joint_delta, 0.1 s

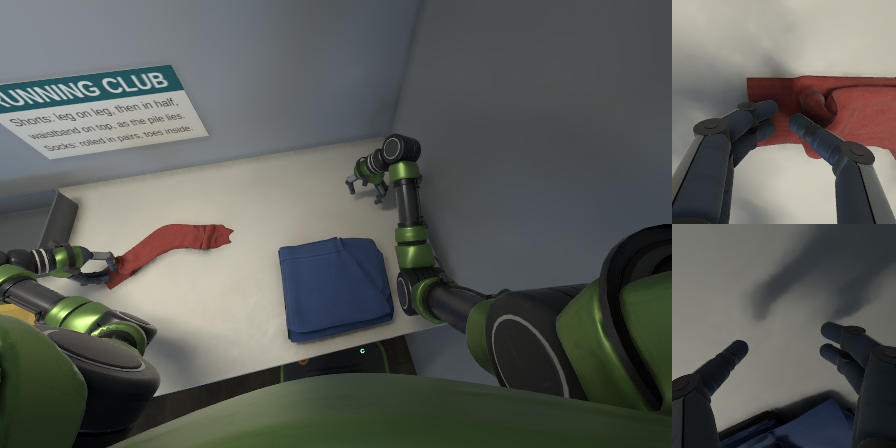R joints 0 17 98 35 -94 125, 587 -159 859, 0 0 -100, -44 -90 0, 69, tips 0 -44 146, 12 43 147, -12 42 147. L joints 61 29 72 49 -113 84, 422 633 827, 9 -11 -99, 63 -76 14, 11, tips 0 13 145, 12 -15 147, -12 -15 148. Torso joints 578. Base. Camera 99 -5 1565, 48 -6 -88, -11 -99 0

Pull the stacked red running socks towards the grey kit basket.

R501500500500500500501t500500500i500500500m500500500 L497497556496479549504t500503500i500499499m500499499 B500500500
